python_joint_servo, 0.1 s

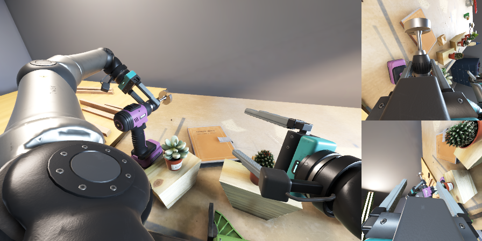R joints 59 11 -64 127 -142 55 -43, 305 233 286, 26 93 -25, -34 -16 -93, 80. L joints 58 103 -65 48 143 -94 -20, 245 596 215, 51 -47 -72, 34 -66 67, 45. Torso joints 386. Camera 56 77 478, 44 73 -52, 86 -52 0
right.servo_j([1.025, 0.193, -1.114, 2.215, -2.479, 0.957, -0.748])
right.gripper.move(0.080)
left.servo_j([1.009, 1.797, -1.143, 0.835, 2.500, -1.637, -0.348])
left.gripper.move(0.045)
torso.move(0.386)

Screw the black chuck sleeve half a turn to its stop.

right.servo_j([1.025, 0.195, -1.114, 2.215, -2.478, 0.956, -0.749])
left.servo_j([1.035, 1.720, -1.201, 0.663, 2.607, -1.740, -0.390])
left.gripper.move(0.035)
